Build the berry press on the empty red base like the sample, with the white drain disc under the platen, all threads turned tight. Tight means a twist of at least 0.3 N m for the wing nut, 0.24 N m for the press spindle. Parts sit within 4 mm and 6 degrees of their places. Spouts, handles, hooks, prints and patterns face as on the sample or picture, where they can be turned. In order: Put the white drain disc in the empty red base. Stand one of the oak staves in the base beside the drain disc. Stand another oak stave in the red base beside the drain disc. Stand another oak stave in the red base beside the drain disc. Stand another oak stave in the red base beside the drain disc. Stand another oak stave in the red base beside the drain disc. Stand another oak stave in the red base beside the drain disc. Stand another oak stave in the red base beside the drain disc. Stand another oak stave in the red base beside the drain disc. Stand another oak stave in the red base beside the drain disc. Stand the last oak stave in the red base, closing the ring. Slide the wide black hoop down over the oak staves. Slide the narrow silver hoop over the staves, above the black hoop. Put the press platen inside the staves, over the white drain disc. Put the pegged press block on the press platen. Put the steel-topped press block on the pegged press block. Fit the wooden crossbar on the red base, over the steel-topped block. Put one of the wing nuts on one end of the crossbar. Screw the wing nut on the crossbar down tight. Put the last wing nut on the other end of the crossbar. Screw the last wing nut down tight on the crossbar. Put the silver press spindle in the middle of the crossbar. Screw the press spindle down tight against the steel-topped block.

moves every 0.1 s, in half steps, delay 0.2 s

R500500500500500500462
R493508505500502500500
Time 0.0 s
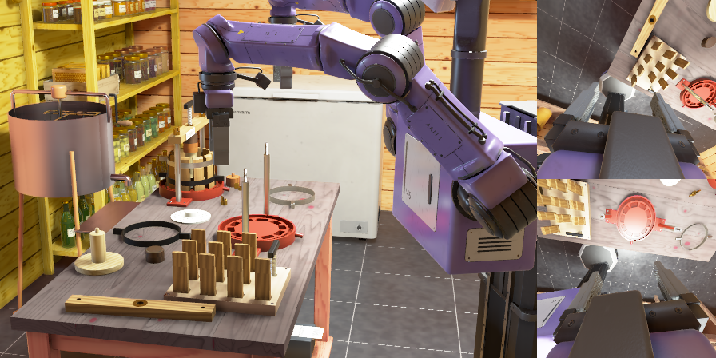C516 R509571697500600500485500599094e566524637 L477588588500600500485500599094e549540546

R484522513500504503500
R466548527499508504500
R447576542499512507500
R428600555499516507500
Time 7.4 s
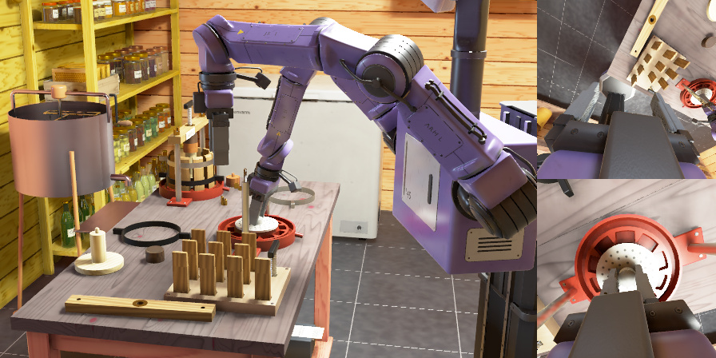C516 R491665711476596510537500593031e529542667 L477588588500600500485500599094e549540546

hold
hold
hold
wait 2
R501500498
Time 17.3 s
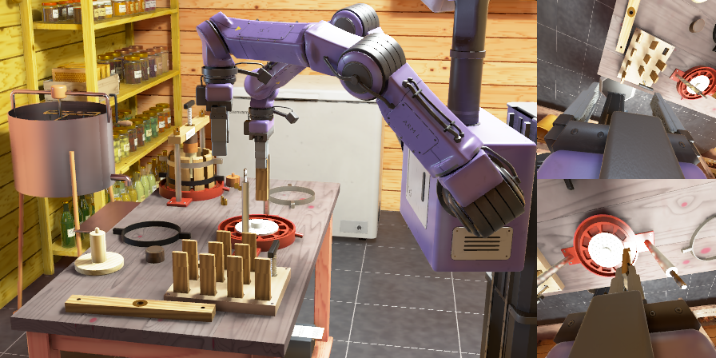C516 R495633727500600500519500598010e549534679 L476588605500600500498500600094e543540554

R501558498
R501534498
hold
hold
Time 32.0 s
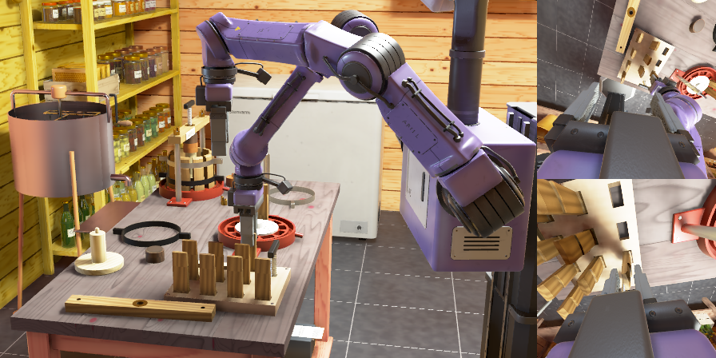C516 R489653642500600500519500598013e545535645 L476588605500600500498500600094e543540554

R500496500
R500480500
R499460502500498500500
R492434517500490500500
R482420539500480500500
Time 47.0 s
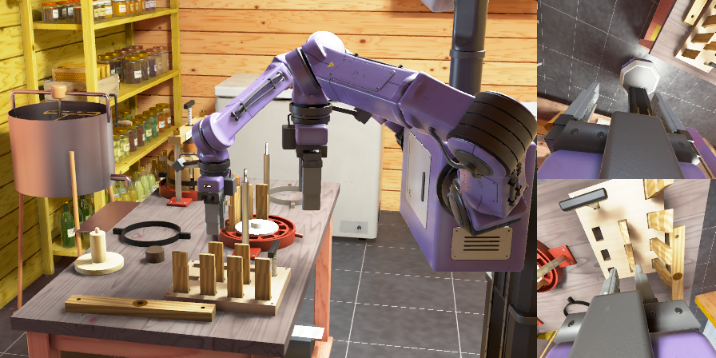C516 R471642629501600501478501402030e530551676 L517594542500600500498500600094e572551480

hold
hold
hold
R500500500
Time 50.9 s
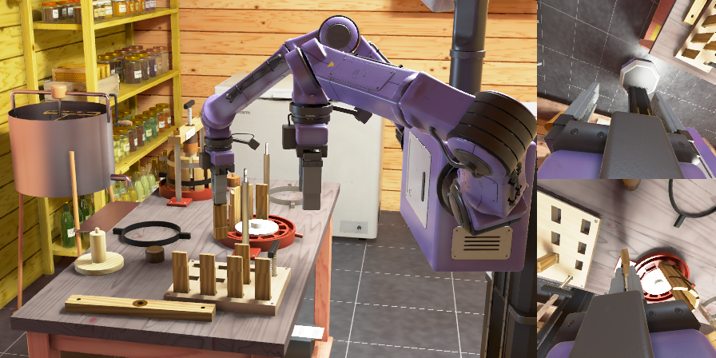C516 R471640679500600500470500596010e540539672 L518594542500600500498500600094e572551480

R539508577500620500500
R534512570501610498500
R526522554501584498500
R517528536503556500500
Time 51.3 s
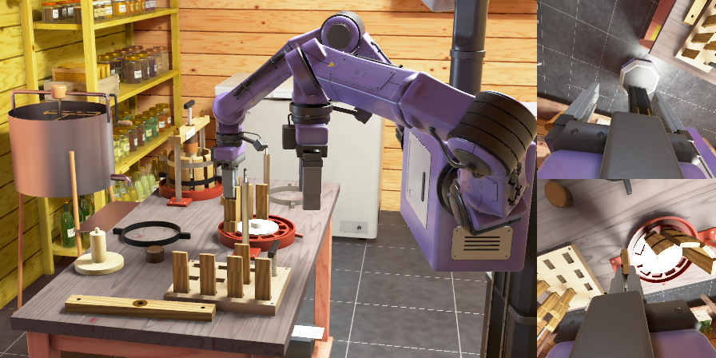C516 R477640691500600499539501592010e542537670 L518594542500600500498500600094e572551480

R508524519502530501500
hold
hold
hold
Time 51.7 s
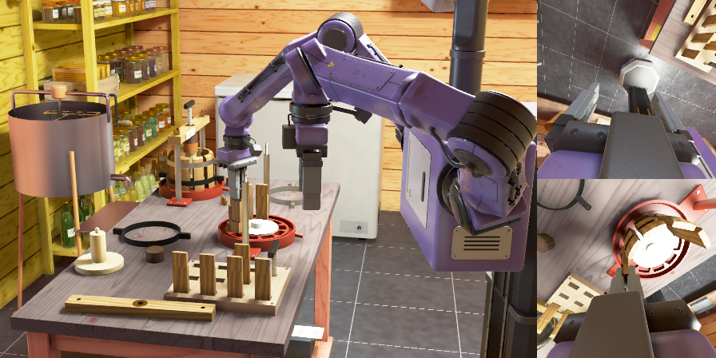C516 R480644699500600500572500570010e540538669 L517594542500600500498500600094e572551480

hold
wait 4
R502500501498500499500
R499504504497498498500
R499508504
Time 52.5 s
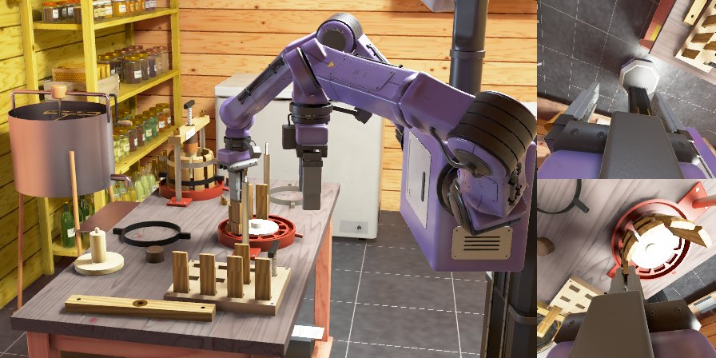C516 R480645699500600500573500568010e540538669 L518594542500600500498500600094e572551480

R498512503
R499512502
R500512500
R500512500
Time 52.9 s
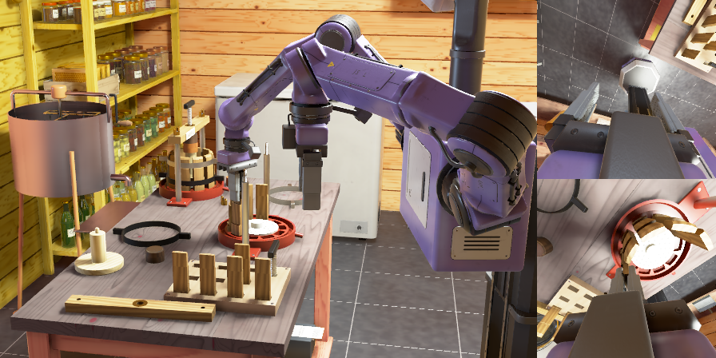C516 R480646700501600499572500569010e539540670 L517594542500600500498500600094e572551480

R500512500
R500514500
R500512500
R501510498
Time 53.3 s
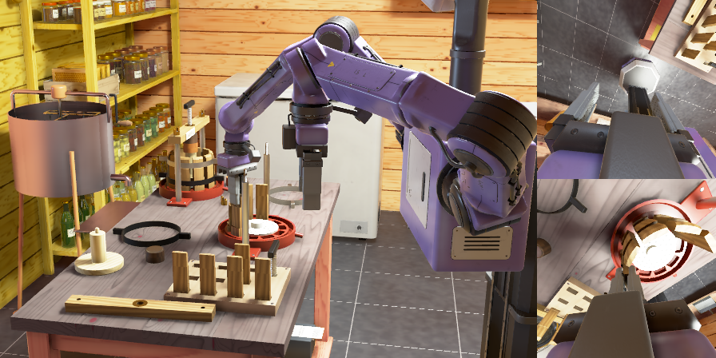C516 R480648700501600499572500569010e538540670 L518594542500600500498500600094e572551480

hold
hold
hold
hold
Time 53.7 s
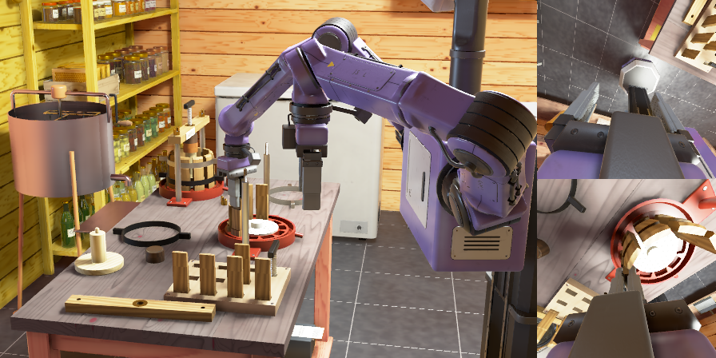C516 R480650700501600499572500569010e537541671 L518594542500600500498500600094e572551480

hold
R500500500498500499517
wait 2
R500500500500500500500
R500490500
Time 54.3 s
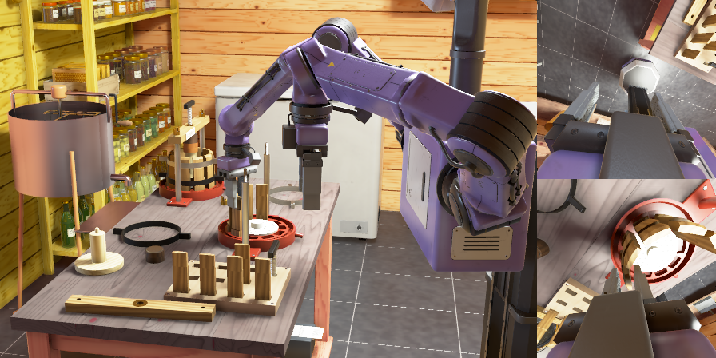C516 R480650700501600499572500569027e537541671 L518594542500600500498500600094e572551480

R500468500
R497438488500496500500
R492410465500492500500
R484410426500484500500
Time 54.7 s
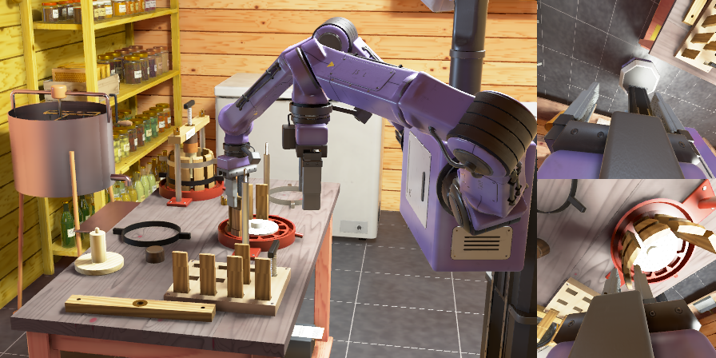C516 R480647700501600499572500569027e539539670 L517594542500600500498500600094e572551480

R474434385500474500500
R468470350500466500503
R469498333500462500500
R483512325500460500500
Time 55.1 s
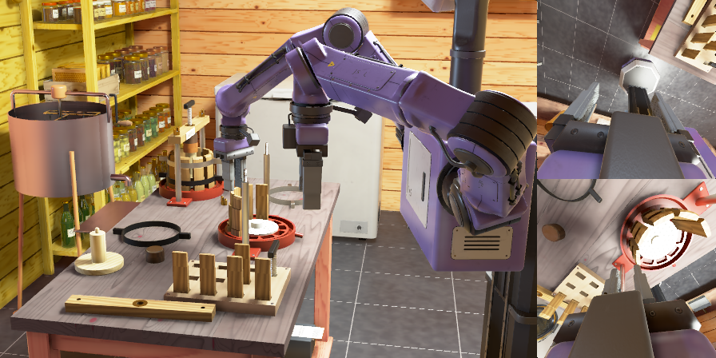C516 R478635690501600499567500574027e543535665 L518594542500600500498500600094e572551480

R500518326500458500500
R522518327500458500500
R540518330499460502500
R552520337499462502500e529490454
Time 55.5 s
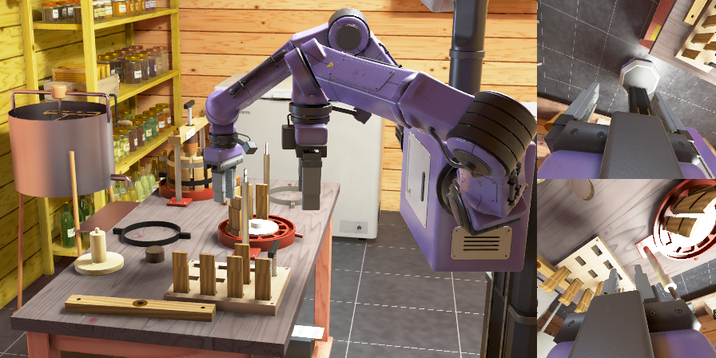C516 R474635663501600500549500587030e544535653 L517594542500600500498500600094e572551480

R559524348499464502500e522490479
R552530376500468500500e506496499
R538538413500478500500e491504505
R521534451498488499500e488510503
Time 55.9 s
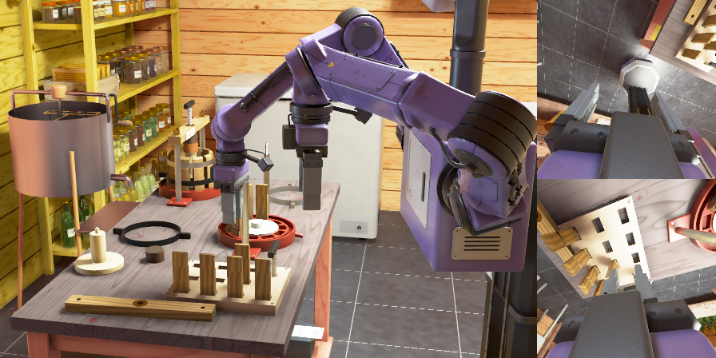C516 R481639636500600501529499596030e548534644 L518594542500600500498500600094e572551480

Re489508501
R503510492497498500500
R501502498
hold
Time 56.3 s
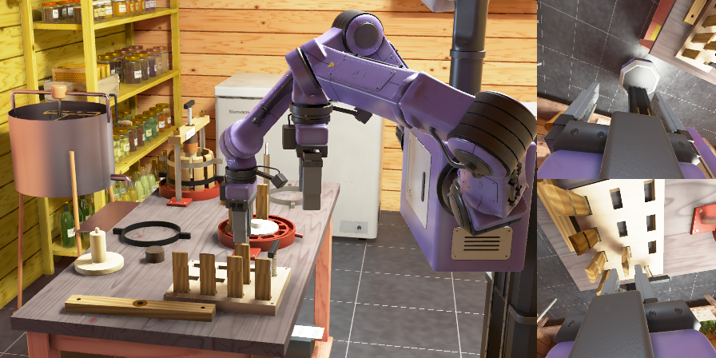C516 R486644624500600501519499598030e547535644 L517594542500600500498500600094e572551480

hold
hold
hold
hold
R499516502
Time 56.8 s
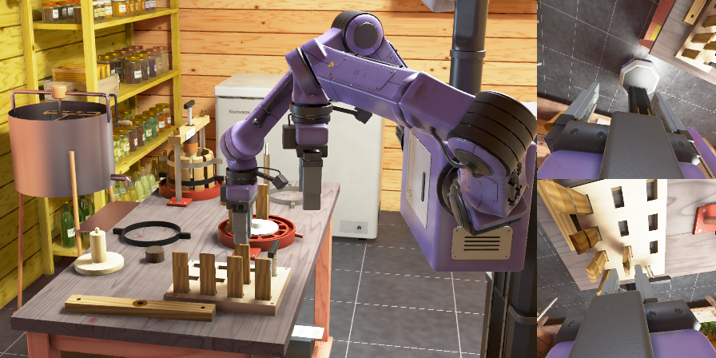C516 R486644624500600500519500598030e547535644 L517594542500600500498500600094e572551480

R499534502
R498548503
R496548502
R499534502
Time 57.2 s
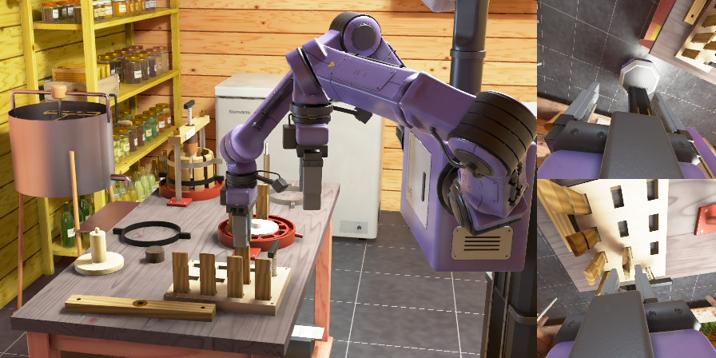C516 R486647624500600500519500598030e546535644 L518594542500600500498500600094e572551480

R500516500500500500470
hold
hold
hold
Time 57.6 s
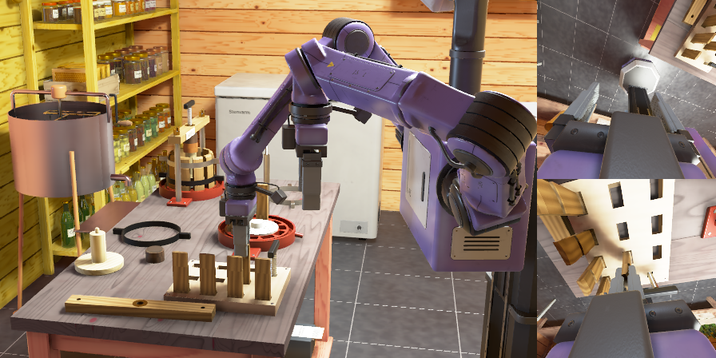C516 R486653624500600500519500598010e542538643 L517594542500600500498500600094e572551480

R500496500
R500480500
R502458504
R504432524500504500500
R510420551500510500500
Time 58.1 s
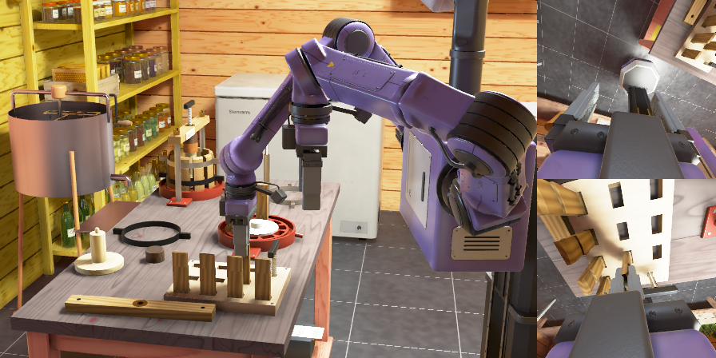C516 R486652624500600500519500598010e543538643 L517594542500600500498500600094e572551480

R517430595501518498500
R524454631501524498500
R530474656501528498500
R531486664500530500500
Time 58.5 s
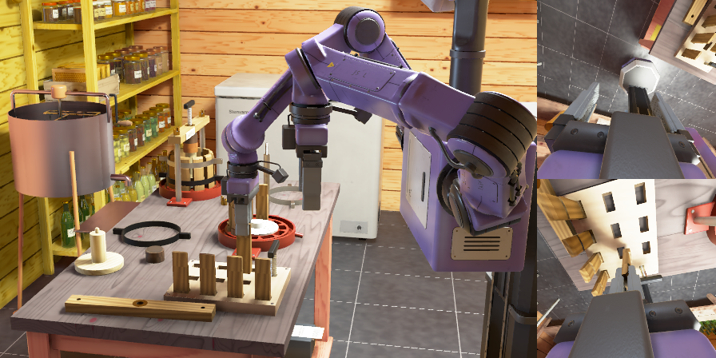C516 R487641631500600500523500597010e549532648 L518594542500600500498500600094e572551480

R531488667500532500500
R531490667503532500500
R532488668503530500500
R532488668503530500500
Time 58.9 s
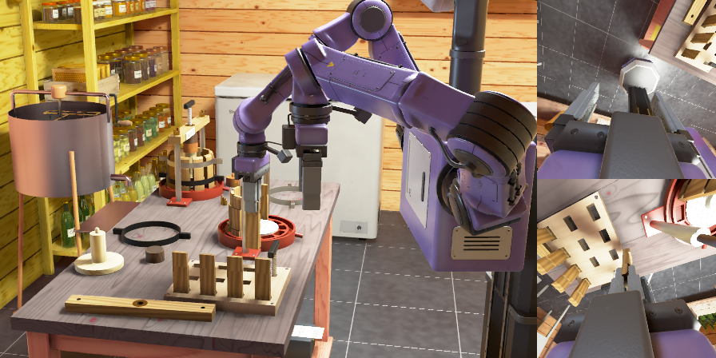C516 R492637656500600499539501592010e555527660 L517594542500600500498500600094e572551480

R532488668501530498500
R532490668501532498500
R532494668501532498500
R531502667503530500500
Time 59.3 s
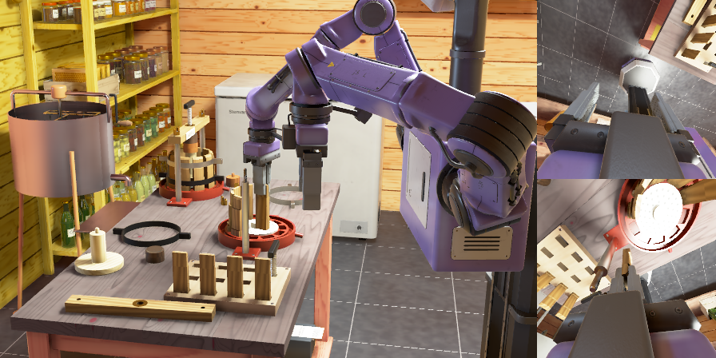C516 R497635683500600499554501584010e560526670 L518594542500600500498500600094e572551479

R528524652503528500500
R525544632503524500500
R516558592502516501500
R509556553502510501500
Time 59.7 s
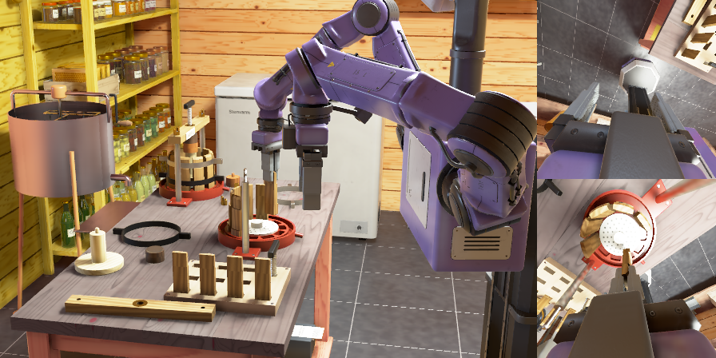C516 R502635710500600499567500574010e561528681 L518594542500600500498500600094e572551479

R503540522
R501520506
hold
hold
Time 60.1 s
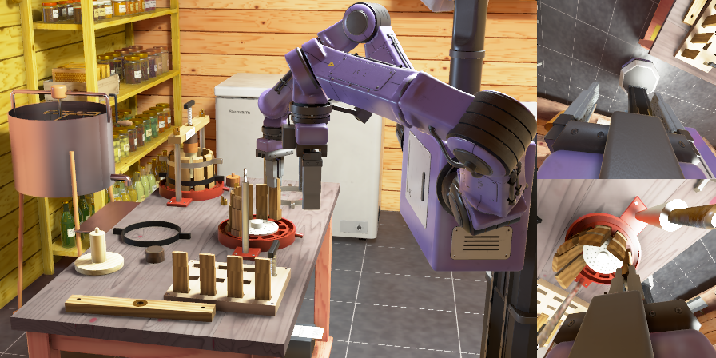C516 R504644722500600499573500569010e557533688 L517594542500600500498500600094e572551480

hold
hold
hold
hold
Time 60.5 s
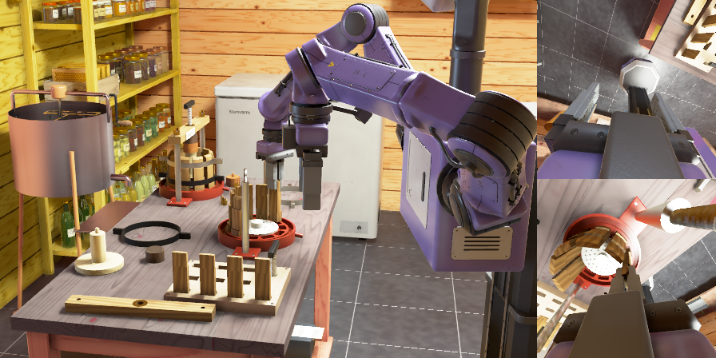C516 R504645722500600500573500568010e557533688 L518594542500600500498500600094e572551480

hold
R500502500
R499506502501500498500
R499512502
R499514502500500497500
R500514500
R500514500
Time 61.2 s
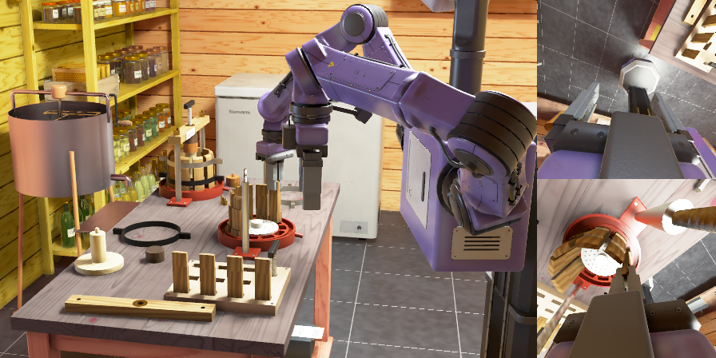C516 R504646722500600500573500568010e556534688 L518594542500600500498500600094e572551480

R500514500
R500516500
R500514500
hold
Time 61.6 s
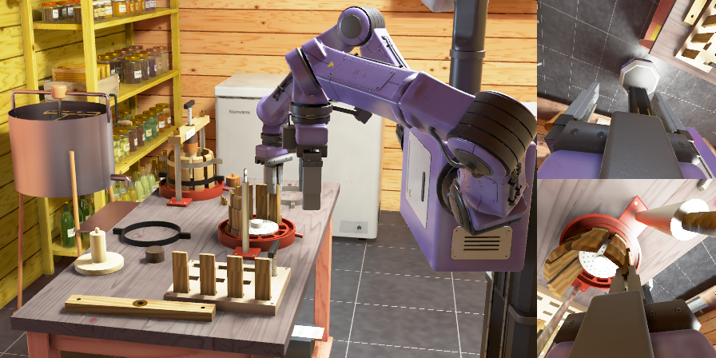C516 R504648722501600500573499568010e554535690 L518594542500600500498500600094e572551480

hold
hold
R500502500500500500517
hold
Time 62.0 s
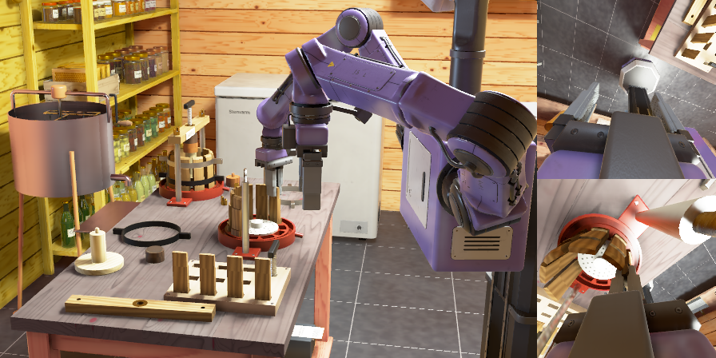C516 R504650722501600500573499568010e554536690 L518594542500600500498500600094e572551480

hold
hold
R500492500
R500474500
R497448495500498500500
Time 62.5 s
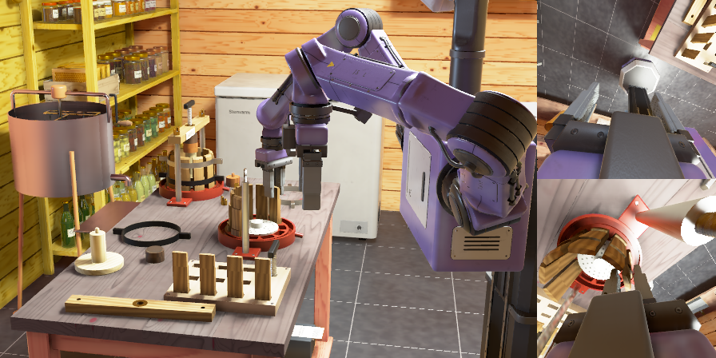C516 R504650722501600500573499568027e553536690 L517594542500600500498500600094e572551480

R484418475500496500500e534468470
R463406447500490500500e528468458
R435422411500484500500e505478448
R414452383500478500503e475492445
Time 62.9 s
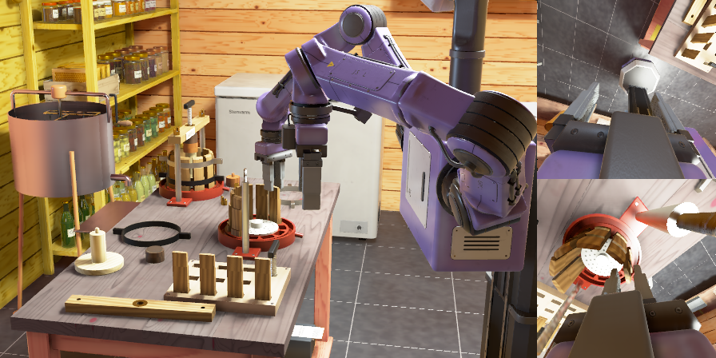C516 R503641720501600500572499569027e558531686 L517594542500600500498500600094e572551480

R400484365500476500500e453506443
R395502358500474500500e442516444
R399510354500474500500
R404512350499474502500
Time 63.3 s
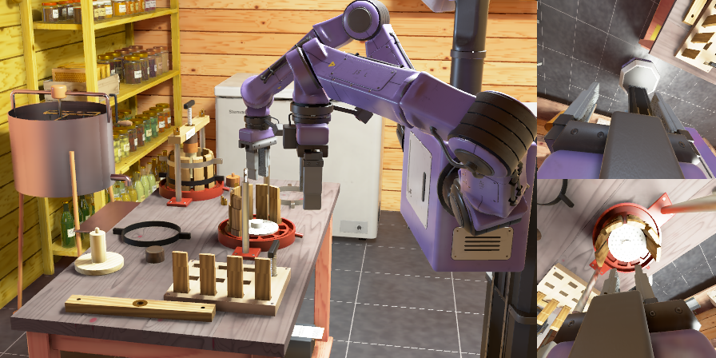C516 R491633705501600500565499576030e555530679 L518594542500600500498500600094e572551480

R412512344499474502500
R419514341499474502500
R427514338499474502500
R434514335499474502500
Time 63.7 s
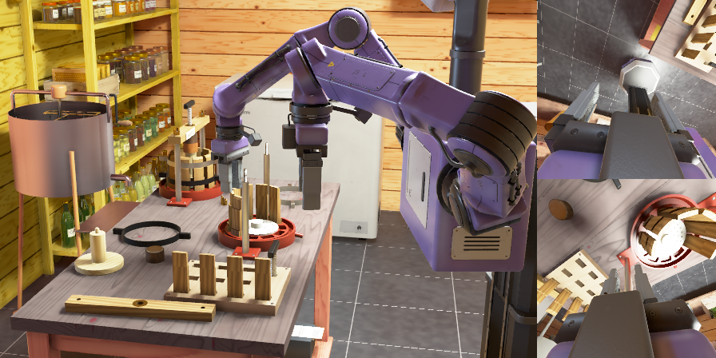C516 R475635681501600501553499585030e545535669 L518594542500600500498500600094e572551480

R442512332499474502500
R449512329499474502500
R453512328497474500500
R457514328497474500500
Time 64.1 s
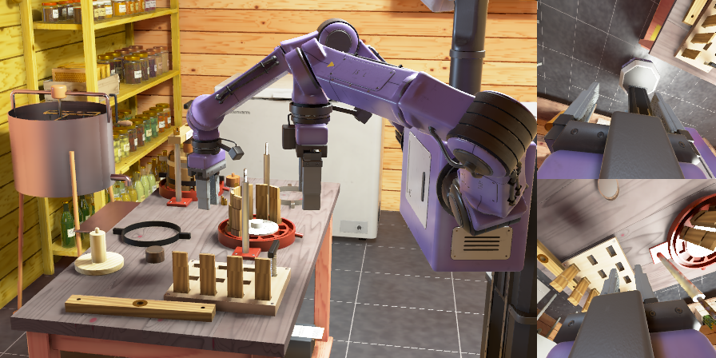C516 R464637655501600501540499592030e537541657 L517594542500600500498500600094e572551480

R461518337497474500500
R467524354499478502500e469568445
R476532395499484502500e469562468
R485534435499490502500
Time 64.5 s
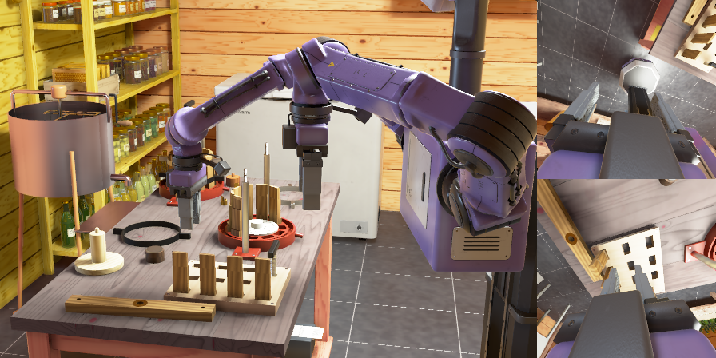C516 R456639627501600501526499596030e531550645 L518594542500600500498500600094e572551480

R492526471
hold
R498504499499500502500
hold
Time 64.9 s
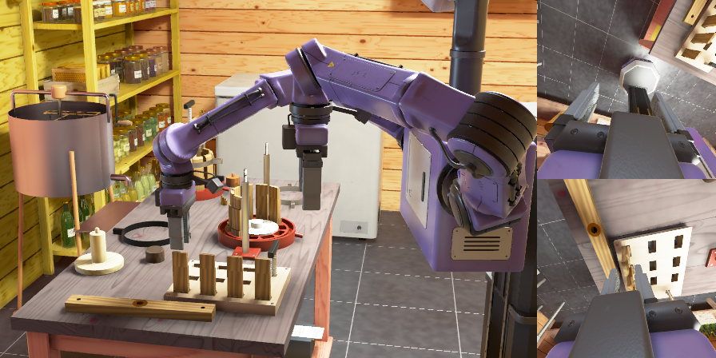C516 R453644613501600501519499598030e526559640 L517594542500600500498500600094e572551480

hold
hold
hold
hold
hold
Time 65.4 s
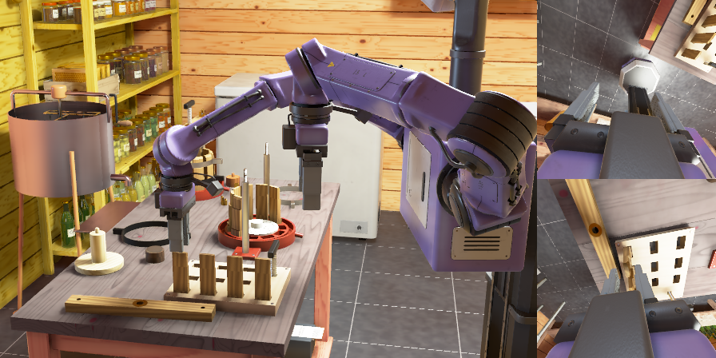C516 R453644612500600500519500598030e526559640 L518594542500600500498500600094e572551480

hold
R499502502
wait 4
R502516501
R502532501
R503546502
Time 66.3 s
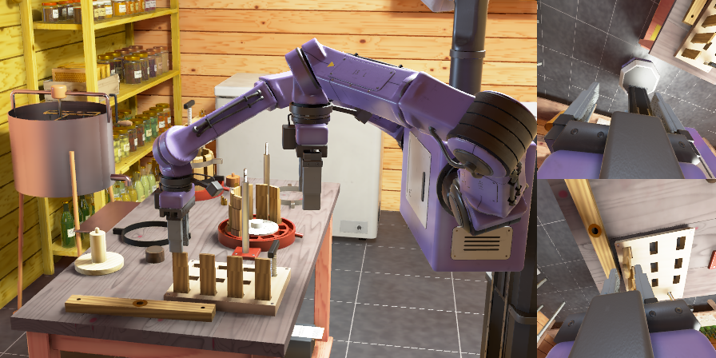C516 R453645613500600500519500598030e526559641 L517594542500600500498500600094e572551480

R502546501
R502532501
R502516501500500500470
hold
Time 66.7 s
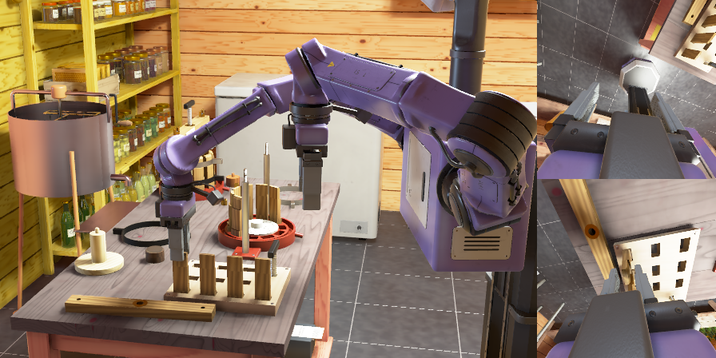C516 R453650613500600500519500598030e525562640 L517594542500600500498500600094e572551480

hold
hold
R500498500
R500480500
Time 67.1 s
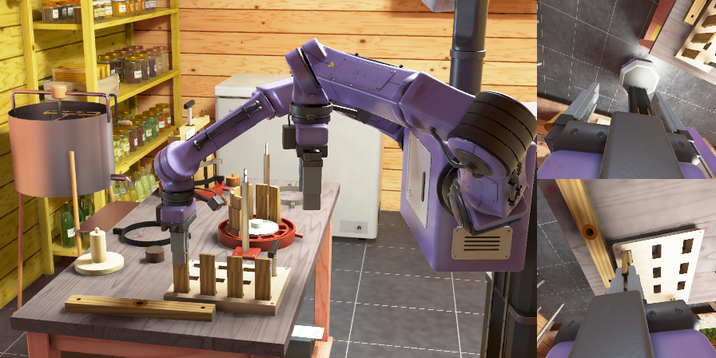C516 R453652613500600500519500598010e525563640 L518594542500600500498500600094e572551480

R503458502500502500500
R516432518500508500500
R536418541500518500500
R566430578500530500500
R591452605500542500500
